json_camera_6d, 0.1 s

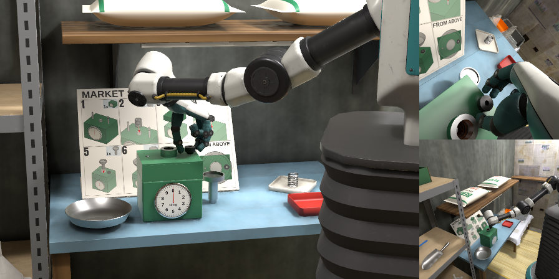R -48 16 1696, -1 97 26, 85 -12 50, 33, tips 15 23 124, 24 71 125, 6 71 125, -10 40 66, -21 39 59. Base. Camera 620, 1 -97 -26
{"arm": {"position": [-0.048, 0.016, 1.696], "rotation": [-0.519, -0.226, 0.825, 0.855, -0.124, 0.504], "gripper": 0.033, "thumb": [0.015, 0.023, 0.124], "index": [0.024, 0.071, 0.125], "middle": [0.006, 0.071, 0.125], "ring": [-0.010, 0.040, 0.066], "little": [-0.021, 0.039, 0.059]}, "base": [0.000, 0.000, 0.000]}

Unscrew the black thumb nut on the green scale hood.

{"arm": {"position": [-0.048, 0.016, 1.696], "rotation": [-0.519, -0.226, 0.825, 0.855, -0.126, 0.503], "gripper": 0.034, "thumb": [0.015, 0.023, 0.125], "index": [0.024, 0.070, 0.125], "middle": [0.006, 0.072, 0.125], "ring": [-0.010, 0.040, 0.066], "little": [-0.021, 0.039, 0.060]}, "base": [0.000, 0.000, 0.000]}
